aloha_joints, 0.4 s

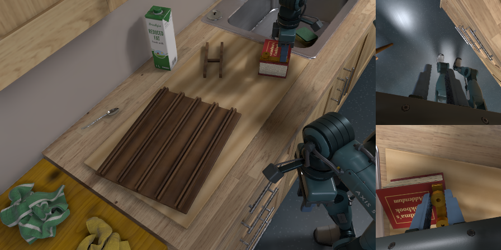R joints 93 83 -94 129 -91 89 58, 333 -332 101, 1 0 -100, 21 98 0, 22. L joints 92 58 -73 115 99 -106 -123, 400 250 205, 1 0 -100, -1 -100 0, 24. Torso joints 449. Base. Camera 580 609 878, 7 -65 -76, -100 0 -8
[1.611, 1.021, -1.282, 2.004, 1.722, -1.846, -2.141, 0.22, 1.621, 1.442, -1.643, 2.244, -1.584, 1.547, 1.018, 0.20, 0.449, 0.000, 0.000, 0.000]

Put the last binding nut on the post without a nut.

[1.610, 1.020, -1.281, 2.004, 1.722, -1.847, -2.140, 0.22, 1.575, 1.446, -1.601, 2.245, -1.590, 1.543, 1.913, 0.13, 0.448, 0.000, 0.000, 0.000]
